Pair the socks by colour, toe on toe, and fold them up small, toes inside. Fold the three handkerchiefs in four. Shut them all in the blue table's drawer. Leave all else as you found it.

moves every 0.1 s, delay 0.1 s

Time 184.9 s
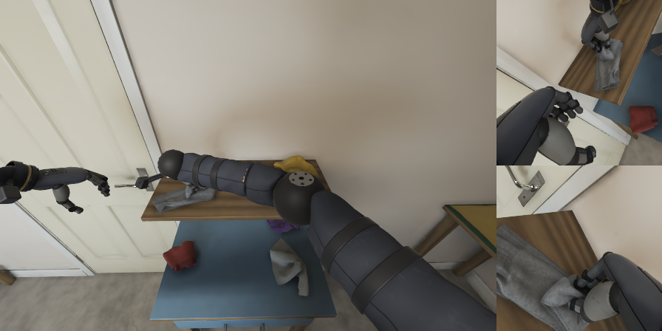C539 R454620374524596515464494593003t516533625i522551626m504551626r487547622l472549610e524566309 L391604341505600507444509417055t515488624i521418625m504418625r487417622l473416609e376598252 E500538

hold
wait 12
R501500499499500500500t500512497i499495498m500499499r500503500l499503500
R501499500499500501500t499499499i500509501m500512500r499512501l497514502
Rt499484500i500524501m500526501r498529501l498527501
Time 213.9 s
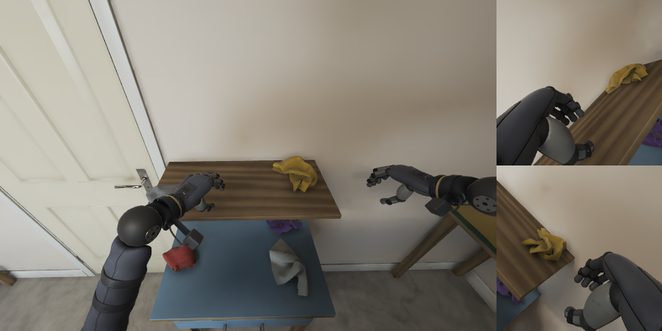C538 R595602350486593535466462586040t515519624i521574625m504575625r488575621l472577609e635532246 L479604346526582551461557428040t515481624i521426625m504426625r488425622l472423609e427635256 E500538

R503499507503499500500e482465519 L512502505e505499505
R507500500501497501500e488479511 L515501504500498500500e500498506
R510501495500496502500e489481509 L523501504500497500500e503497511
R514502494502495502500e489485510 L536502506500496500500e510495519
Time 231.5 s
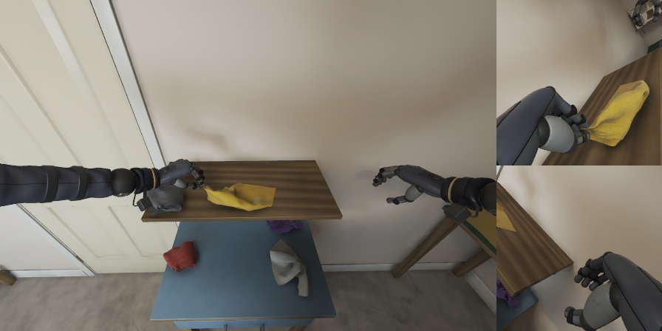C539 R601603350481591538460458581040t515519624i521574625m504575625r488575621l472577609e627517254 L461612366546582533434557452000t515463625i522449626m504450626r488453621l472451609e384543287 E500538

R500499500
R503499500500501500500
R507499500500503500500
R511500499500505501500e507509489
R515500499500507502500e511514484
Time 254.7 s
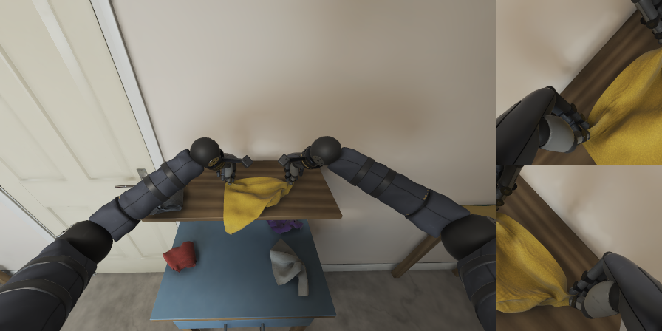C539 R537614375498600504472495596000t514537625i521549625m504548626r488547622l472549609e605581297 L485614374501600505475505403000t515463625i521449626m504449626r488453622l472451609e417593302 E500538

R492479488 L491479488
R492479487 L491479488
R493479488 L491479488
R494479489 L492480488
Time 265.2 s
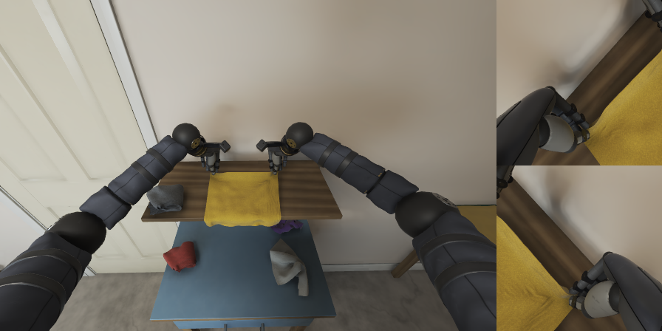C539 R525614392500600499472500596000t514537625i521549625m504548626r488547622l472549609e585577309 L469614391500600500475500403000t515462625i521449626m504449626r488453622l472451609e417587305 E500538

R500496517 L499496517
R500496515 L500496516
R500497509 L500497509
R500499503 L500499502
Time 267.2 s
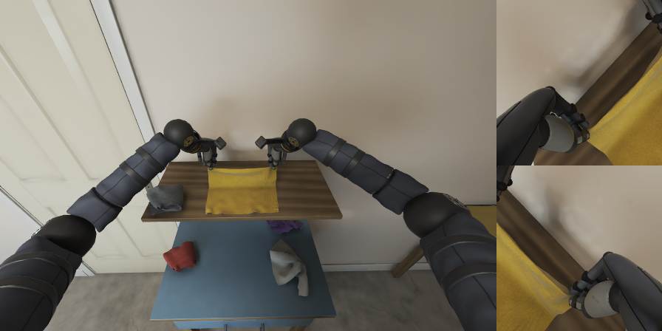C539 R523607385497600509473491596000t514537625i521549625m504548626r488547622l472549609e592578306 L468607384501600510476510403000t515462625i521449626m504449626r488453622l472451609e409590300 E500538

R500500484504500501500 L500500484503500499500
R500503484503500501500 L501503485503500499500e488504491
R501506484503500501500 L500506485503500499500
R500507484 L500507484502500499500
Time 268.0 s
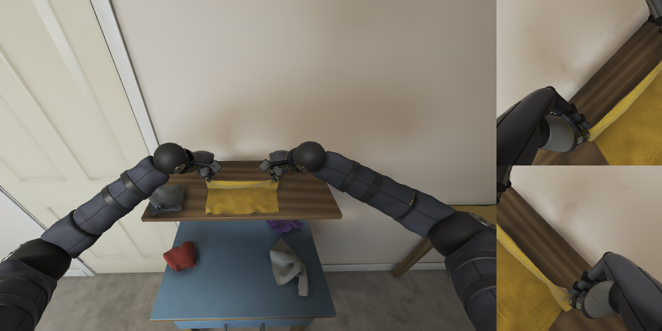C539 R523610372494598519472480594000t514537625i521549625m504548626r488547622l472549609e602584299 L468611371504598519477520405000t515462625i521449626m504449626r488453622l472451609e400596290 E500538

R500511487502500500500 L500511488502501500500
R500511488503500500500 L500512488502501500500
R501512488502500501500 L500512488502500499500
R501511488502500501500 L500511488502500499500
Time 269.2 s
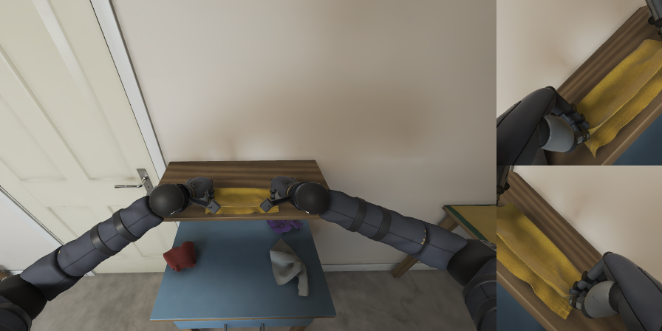C539 R523624360492597524473474593000t514537625i521549625m504548626r488547622l472549609e607592291 L468624358506597525476525406000t515462625i521449626m504449626r488453622l472451609e395604279 E500538

hold
hold
hold
hold
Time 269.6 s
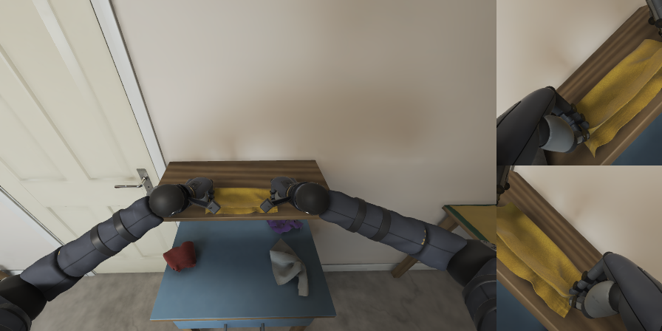C539 R523624360492597524473475593000t514537625i521549625m504548626r488547622l472549609e607592291 L468624358506597524476525406000t515462625i521449626m504449626r488453622l472451609e395604279 E500538

hold
R500499500t502515495l500500501 L500499500501500500500
Rt501506498i500501500m500504500r499508501l498507502 Lt501495498i499500500m500496500r499492501l498493501
R500498500t501490499i500518502m499516500r499521502l497518502 L500499500t500511500i500483502m500487500r499478502l497482502
Rt501479499i500526501m500526500r499532501l500530500 Lt500522500i500476501m500477500r499471501l500470500
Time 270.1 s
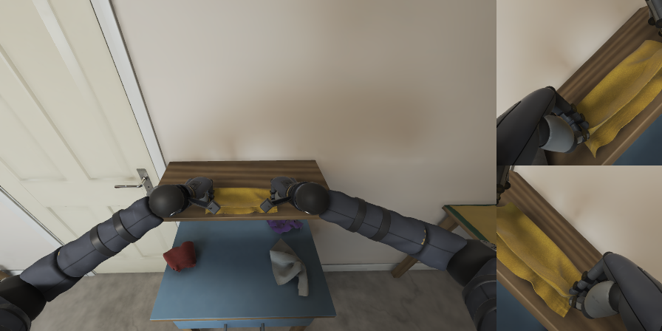C539 R523624360492597524473475593009t515534624i521557627m504558626r487561623l470561611e607592291 L468624358506597525476526406010t515466625i521440627m504441626r487439623l470439611e395604279 E500538

R500498501t500477500i500527499m500521500r500522500 L500499500t500524500i500478499r500480499
Rt500485500m500515499r501509498 L500499500i500485498m500485499r501491498
R500499500m500508499r501504498l502505499 L500498500m500492499r501494499l501495499
R500499500l501502499
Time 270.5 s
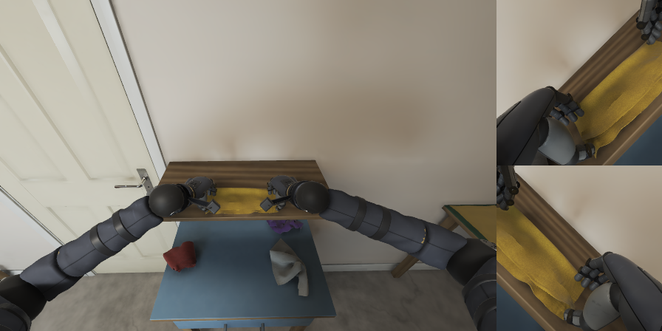C539 R523623360492597524473475593048t515515625i521579625m504577625r487577622l472581610e607591291 L468623358506597525476526406048t515485624i521422625m504423625r487424622l472420609e395604279 E500538

L500499500i500499500
R500498500 L500499500
L500498500
R500499501
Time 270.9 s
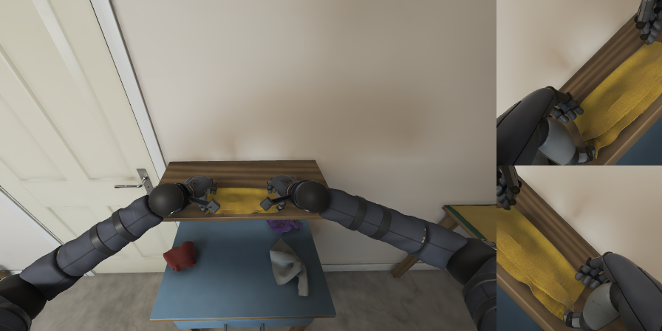C539 R523623360492597524473475593050t515514624i521579625m504579625r487579621l473582609e607591291 L468623359506597525476526406050t515486624i521420625m504421625r487420622l472419609e395604279 E500538

R500499501 L500499500
R500498500 L500499500
R500498500
L500498500
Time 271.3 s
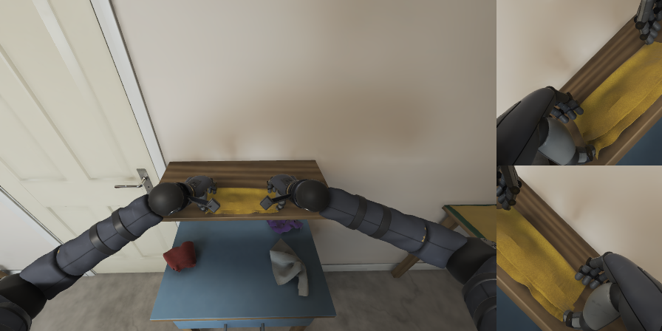C539 R523622360492597524473475593050t515514624i521579625m504579625r487579621l473582609e607591291 L468622359506597525476526406051t515486624i521420625m504421625r487420622l472419609e395603279 E500538

hold
hold
hold
R499499507497501499500t500506500i500495500m500495500r500495500l500494500 L501500508497499501500t500494500i500505500m500505500r500505500l501505500
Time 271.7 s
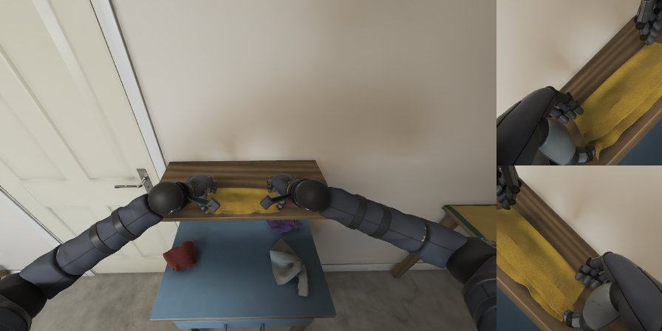C539 R523622360492597524473475593050t515514624i521579625m504579625r487579621l473582609e607591291 L468622359506597525476526406051t515486624i521420625m504421625r487420622l472419609e395603280 E500538

R498499513494501498500 L502500515494499502500
R497499516493501498500t500506500i500495500m500495500r500495500l500495500 L502500519492499502500i500505500m500505500r500505500l500505500
R498500517493501498500t500502500i500499500m500499500r500497500l500498500 L501500519492498502500t500499500i500501500m500500501r500506500l500505500
R498500516493501498500t500506499i500497500m500499500 L501499518493498501500t500495500i500503500m500501500r500506500l500505500
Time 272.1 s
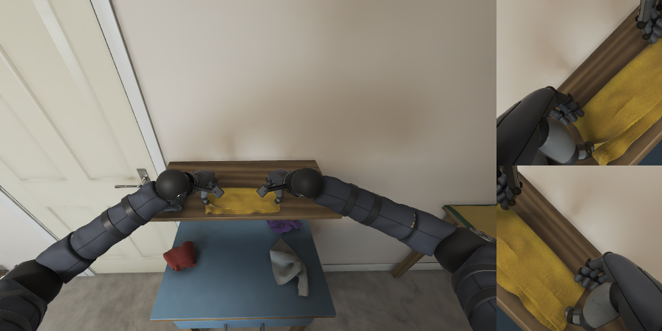C539 R523622366496599515474485595039t515520625i521574625m504574625r488574621l472575609e602588297 L469622365503599515478515404040t515481624i521426625m504426625r488427622l472425609e400601287 E500538

R497499515493502498500t500501500i500499500 L502499517493499501500t500498500i500502500m500502500r500501500l500501500
R497499514493502498500t500505499i500496500m500498500 L501499517493499502500t500498500i500503500r500503500l500503500
R497499515493501498500t500499500i500499500 L501500518493499502500i500501500m500501500r500497500l500498500
R498500516493501499500 L501500518494498502500
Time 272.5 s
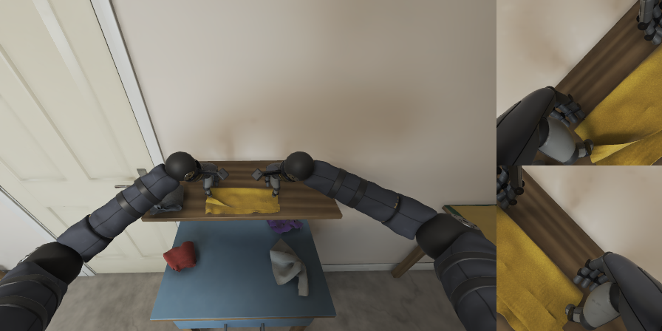C538 R521622373499600504476496597033t515524624i521571625m504572625r488573621l472575609e595585303 L469622373501600504479504402035t516478624i521429625m504428625r488430622l472428609e407598295 E500538

R498500515494501499500i500501500 L502499517494498501500i500499500l500497500
R499499509497501499500 L501499510496499501500
hold
L500499499
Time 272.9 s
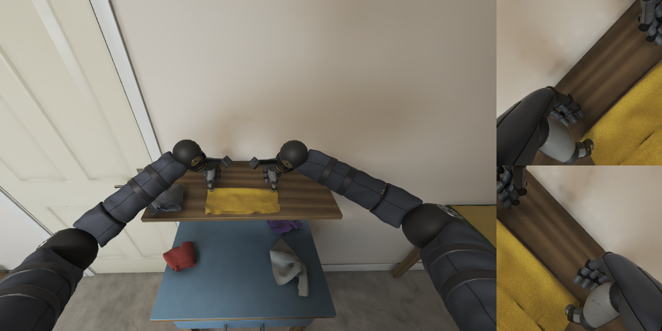C539 R521622376500600498477502597035t515522624i521572625m504572625r488573621l472575609e591583305 L469622377499600498481497402036t516478624i521428626m504428625r487427622l472425609e411595298 E500538

hold
L500500500
R500504501 L500504500
R500508501 L500508500
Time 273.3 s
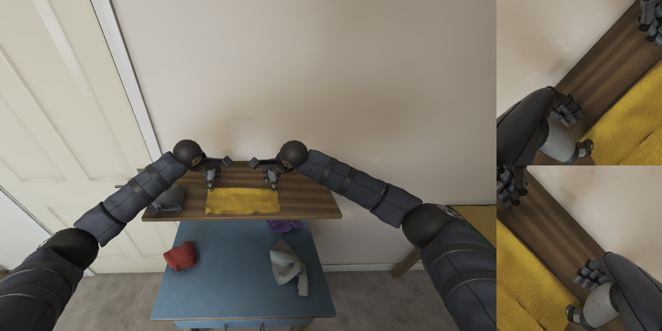C539 R521622377500600498477502597035t515522624i521572625m504572625r488573621l472575609e591583305 L470622377499600498481498402036t516478624i521428626m504428625r487427622l472425609e411595298 E500538

R500510500 L499510500e498501498
R500509499 L499509500
R500509499 L500508500
R500508499 L501508499
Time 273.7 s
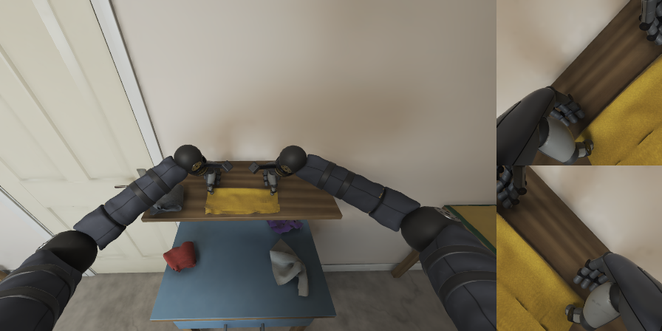C539 R521627377500600498477502597035t515522624i521572625m504572625r488573621l472575609e591585305 L469627377499600498481498402036t516478624i521428626m504428625r487427622l472425609e411596297 E500538

R500505500 L501506499
hold
Lt500501500
Rt500499500
Rt500503500i500496500m500496500r500496500l500496500 Lt500496500i500504500m500504500r500505500l500504500
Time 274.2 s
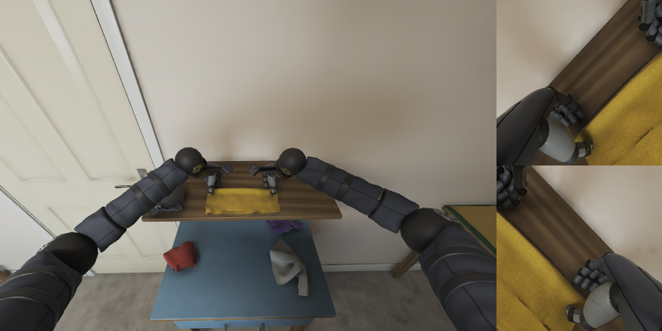C538 R521627377500600498477501597035t515522624i521572625m504572625r488573621l472575609e591585305 L469627378499600499481498402036t515478624i521428625m504428625r487427622l472425609e411597297 E500538

R501502499t500504500l500495500 L500502499i500505500m500505500r500506500
R501502498i500495500m500495500r500496500l500495500 L500502498t500496500i500505500m500505500r500506500l500505500
R501502497t500504500i500495500m500495500r500496500l500495500 L499502497t500496500i500506500m500505500r500506500l500505500
R501502497i500495500m500495500r500496500l500495500 L499502496t500496500i500506500m500505500r500506500l500505500
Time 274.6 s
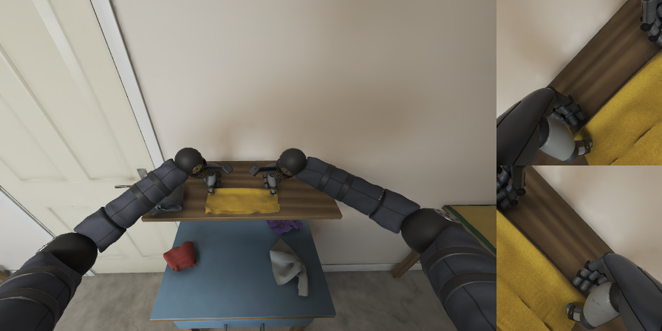C538 R521627376500600498477501597026t515525624i521567625m504566625r488568621l472569609e591586304 L469627377499600499481498402026t515474624i521432626m504434625r487434622l472431609e411597297 E500538

R501502497t500503500i500495500m500495500r500496500l500495500 L499502496t500496500i500506500m500505500r500506500l500505500
R501502497t500503500i500495500m500495500r500496500l500495500 L499502497t500496500i500506500m500505500r500506500l500506500
R502502496t500503500i500495500m500495500r500496500l500495500 L499502497t500497500i500506500m500505500r500506500l500506500
R502502496t500503500i500494500m500495500r500496500l500495500 L499502496t500496500i500507499m500505500r500506500l500506500
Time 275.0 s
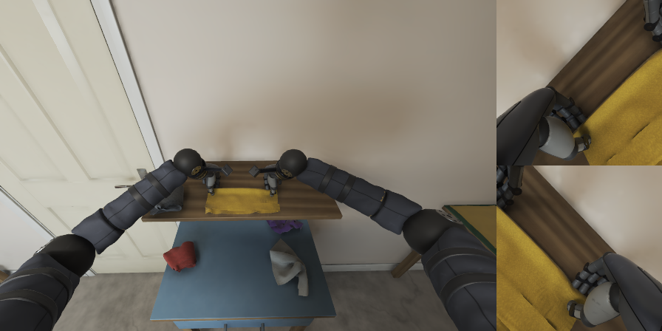C539 R521627374500600499477501597015t515530624i521561626m504559625r488562621l472562609e592586304 L469627375499600499481498402013t515469624i521439626m504441625r487443622l472439609e410597296 E500538

R502502497t500503501i500494500m500495500r500496500l500495500 L499502496t500496500i500507499m500505500r500506500l500506500
R501502497t500503501i500494500m500495500r500496500l500495500e501504498 L499502497t500496500i500506500m500505500r500506500l500506500
R501502496t500504500i500493499m500495500r500496500l501495500e500505498 L498502497t500496500i500505500m500506500r500506499l501506500
R501503497t500506500i500493499m500495500r500495500l501495500 L498502497t500496500i500506499m500506499r500506499l501506500
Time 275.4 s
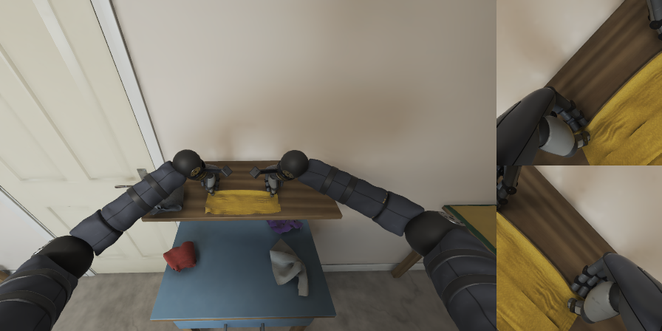C538 R521627373500600498477501597006t515534625i521555626m504554625r488558621l472556609e593587303 L469627374499600499481498402005t515465624i521445626m504445626r487449622l472446610e409598296 E500538

R502503497t500505500i500493499m500495500r500495500l500495500 L499502497t500495500i500507499m500507499l500506500
R502502497t500505500m500494500r500495500l500495500 L499502497t500495500m500506499
R501503498t499507499i499496499r500495500l500496500 Lt499494500i500506499
Rt500505499m500498499r500494500 Lt499496499i500503499m500502499
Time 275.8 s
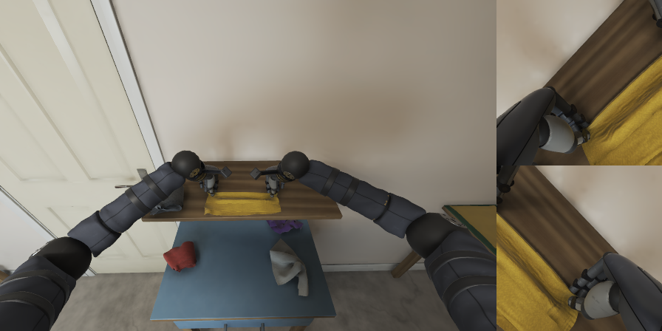C538 R522627372500600499477501597000t515536625i522553626m504550626r487552622l472550609e593587303 L469627373499600499481498402000t516463625i522449626m504450626r487453621l472451610e408598295 E500538

Rt500510497i499493498m500497498 Lt500491497i499506498m500504498
Rt501514496i499490497m501496498 Lt500487496i499509497m501505498
Rt501516495i499489496m501495498 Lt501485494i499510496m501506497
Lt501485495
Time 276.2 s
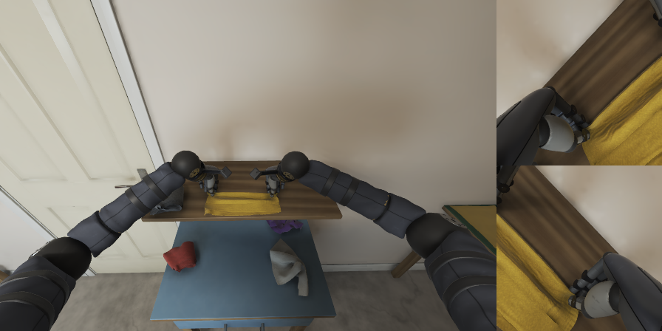C538 R522627372500600499477501597000t515537625i522551626m504549626r487547621l472549609e593587303 L469627373499600498481498402000t516462625i522449626m504450626r487453621l472452610e408598295 E500538

hold
Lm500505498
hold
L499502500
R501500499 L499499499
R501497499 L499496498
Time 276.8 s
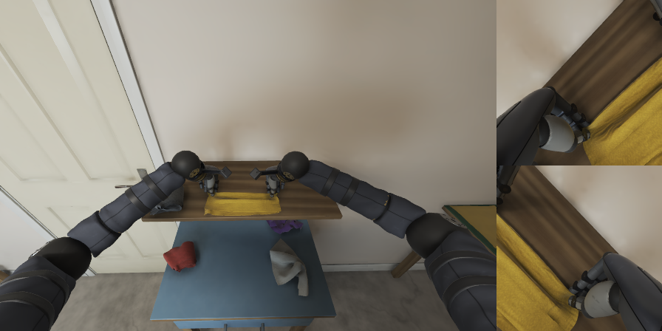C538 R522627372500600499477501597000t515537625i522551626m504550626r487547621l472549609e593587303 L469627373499600498481498402000t516462625i523448626m504452626r487453621l472452610e408598295 E500538

R501494499 L499493498
R501492499 L499492498
R501491499 L499491498
R501491498m500494497 L499491498
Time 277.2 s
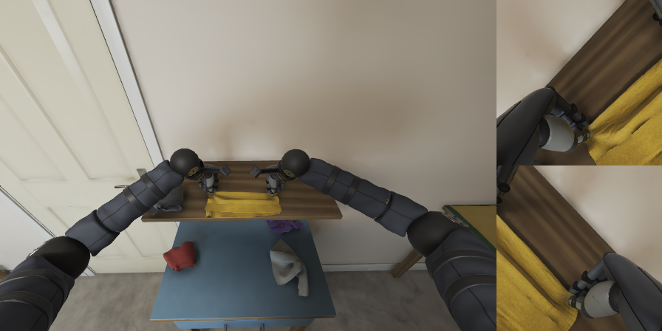C539 R522624372500600498477502597000t515537625i522550626m504550627r487547621l472549609e594585303 L469624372499600498481498402000t516462625i523448626m504453625r487453621l472452610e408597295 E500538

R501488496t501516495 L499488496
R501486494 L499486493
R501484492 L499484491501500500500
R501483491t501516495 L499484490
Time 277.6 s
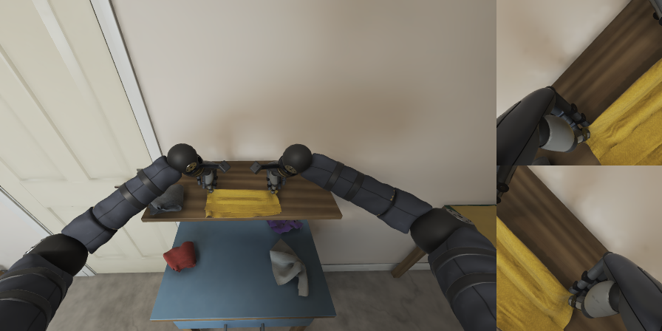C539 R522619370500600498477502597000t515537625i522550626m504549626r487547621l472549609e595583303 L469619370499600498481498402000t516462625i523448626m504453625r487453621l472452610e406595295 E500538

R501483492 L500484490
R501484492501500500500 L500484490
R501484493 L499484491
R501484493 L499484491
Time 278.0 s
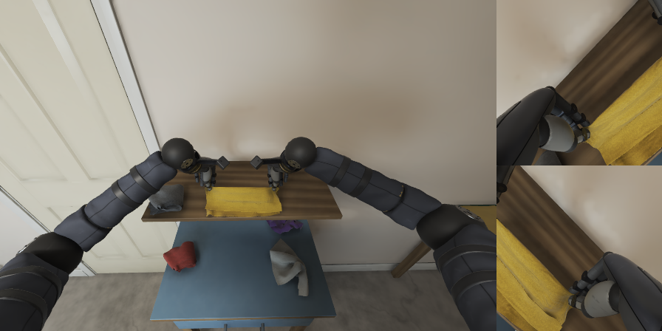C539 R522612366500600499477501597000t515537625i522550626m504549626r487547621l472549609e597580303 L469612366499600499481499402000t516461625i523448626m504453625r487453621l472452610e405593296 E500538

R501484492 L499484490501500500500
R501484491 L499484490
R501483488501500500500 L499483487
R501483485 L500482484501500500500e493492500
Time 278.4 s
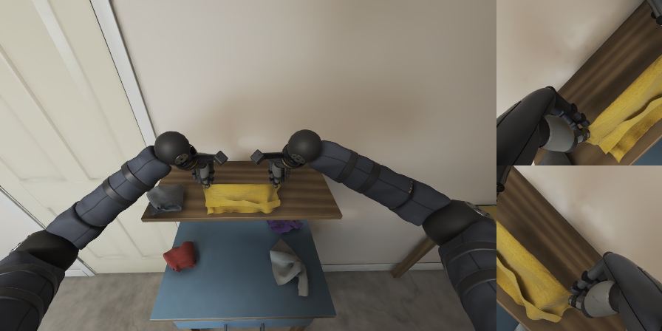C539 R522605363500600500477500597000t515537625i522551626m504549626r487547621l472549609e598577303 L469605361500600500481500402000t516461625i523448626m504453625r487453621l472452610e404591296 E500538

R501482483502500500500 L500482482502500500500
R502482482 L500483482
R501482482501500500500 L500483482501500499500
R501483482501500501500 L499483482502500499500
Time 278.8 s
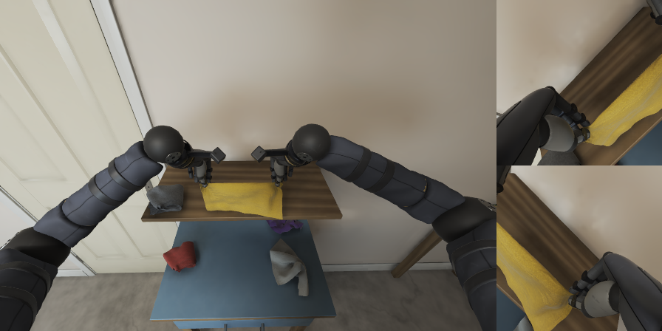C539 R523597355500600502477498597000t515537625i522551626m504549626r487547621l472549609e601574303 L469597354500600502481502402000t516461625i523448626m504453625r487453621l472452610e401588296 E500538

R501483483502500501500 L499483482
R501484484 L500483484501501500500
R501490489 L500489490
L499497496
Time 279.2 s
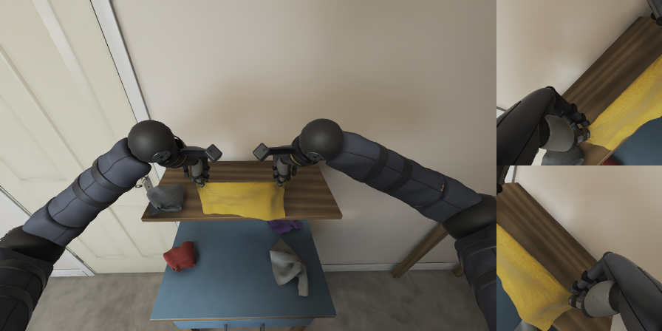C539 R523590348498600505478495597000t515537625i522551626m504549626r487547621l472549609e603572302 L469590347501600505481505402000t516461625i523448626m504453625r487453621l472452610e400587296 E500538

hold
hold
hold
hold
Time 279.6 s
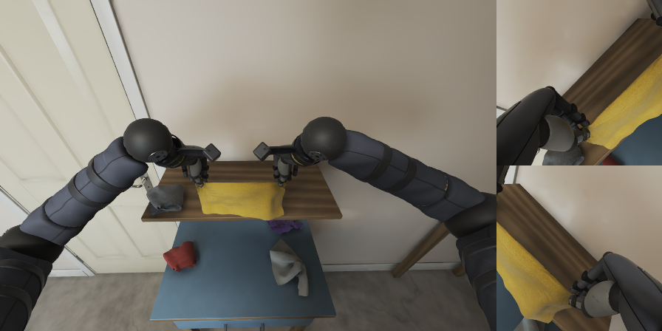C539 R523590348498600504478496597000t515537625i522551626m504549626r487547621l472549609e603571302 L469590347501600505481505402000t516461625i523448626m504453625r487453621l472452610e400586296 E500538

hold
hold
hold
hold
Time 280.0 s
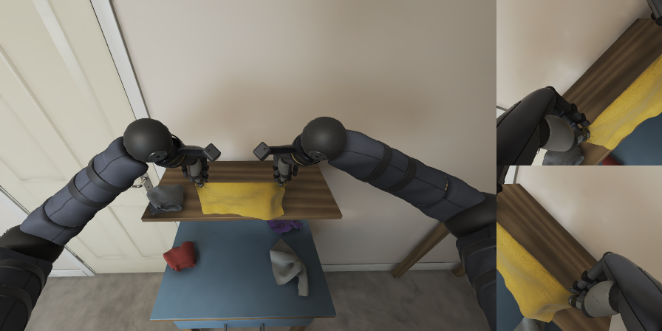C539 R523590348498600504478495597000t516537625i522551626m504549626r487547621l472549609e602571302 L469590347501600505481505402000t516461625i523448626m504453625r487453621l472452610e400586296 E500538

hold
R500508496e500509498 L500509496
R500517493e501513496 L500518492
R500522491 L500522491
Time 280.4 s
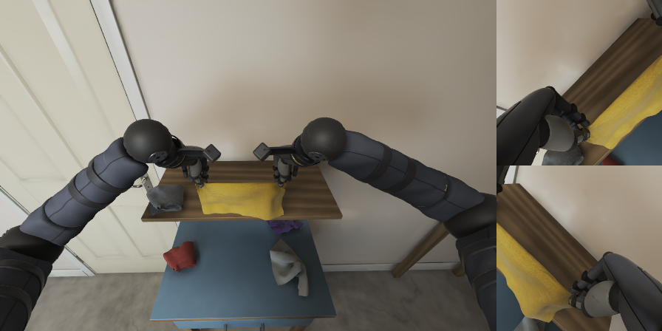C539 R523592347499600504478496597000t515537625i522551626m504549626r487547621l472549609e603574301 L469593346501600505481505402000t516461625i523448626m504453625r487453621l472452610e399588294 E500538

R500522491 L500522491
R500522491 L500522491
R500522491 L500522491
R499522491 L500522491
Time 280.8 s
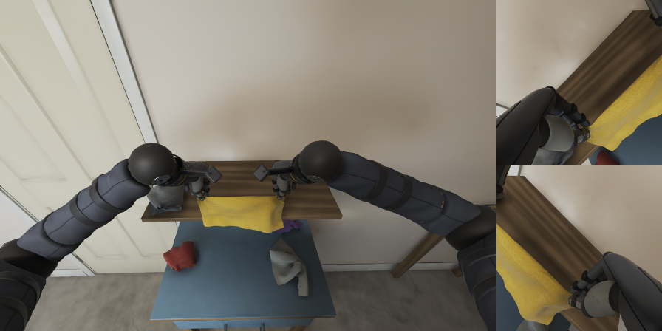C539 R523602343499600504478495597000t515537625i522551626m504549626r487547621l472549609e605579299 L469602342501600505481505402000t516461625i523448626m504453625r487453621l472452610e397593289 E500538

R499522492 L501522493
R500518500 L500518500
R500514508499500500500 L500514507499500501500
R500512512498500499500 L500512511498500501500
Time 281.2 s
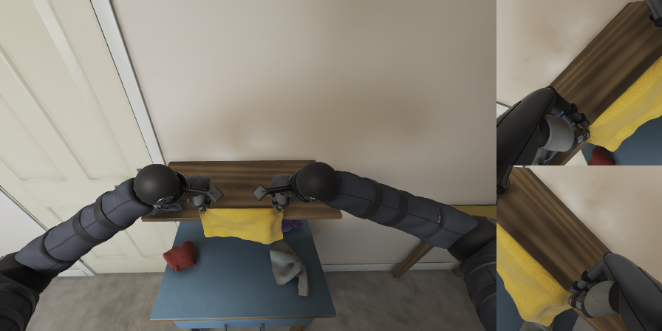C538 R522610342499600504478496597000t515537625i522551626m504549626r487547621l472549609e605583297 L469610341500600505481505402000t516461625i523448626m504453625r487453621l472452610e396597287 E500538

R500512512498500499500 L500512513498500500500
R500511511 L499512512498500500500
R500511511499500500500 L500511511
R500511511498500500500 L500511511499500500500
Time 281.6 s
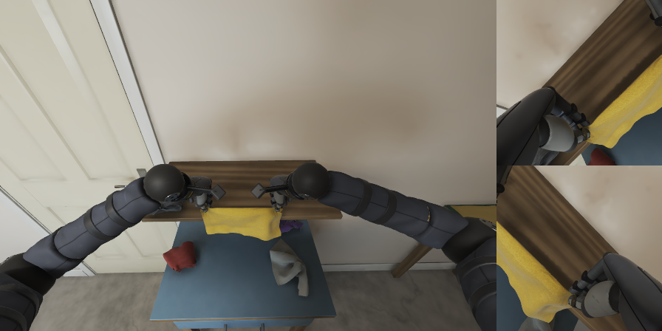C539 R522616348500600501478499597000t515537625i522551626m504549626r487547621l472549609e604584297 L469616346500600501481501402000t516461625i523448626m504453625r487453621l472452610e398598287 E500538

R500510511 L500511511498500500500
R500507514499500500500 L500508514
R500505517 L499504517499500501500
R500503518499500500500 L499502517
